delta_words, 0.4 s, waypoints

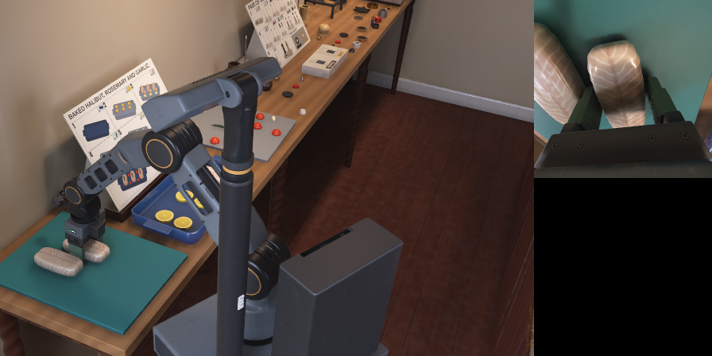R -396 1082 1233, -6 100 3, 41 0 91, 63. Base. Camera 1993, 4 56 83, 100 -6 0

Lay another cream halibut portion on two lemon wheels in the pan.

R right 0 close 18 B500500500
